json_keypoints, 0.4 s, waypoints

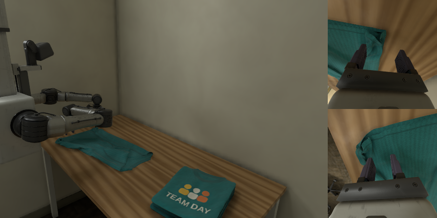R 406 167 77, 3 31 -95, 100 -8 0, 39. L 668 198 77, -5 1 -100, 99 -11 -5, 73. Base. Camera -346 -1194 690, 77 57 -29, 60 -80 3
{"right": {"points": [402.7, 129.5, 190.7, 376.9, 169.2, 76.6, 435.8, 164.2, 76.8]}, "left": {"points": [673.8, 197.3, 197.1, 714.6, 192.9, 75.1, 622.1, 203.4, 79.4]}, "base": [0.0, 0.0, 0.000]}

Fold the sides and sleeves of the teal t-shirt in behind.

{"right": {"points": [402.9, 129.5, 190.9, 377.2, 169.2, 76.7, 436.0, 164.2, 76.9]}, "left": {"points": [666.2, 205.0, 201.9, 703.1, 200.3, 79.9, 617.4, 210.7, 84.2]}}
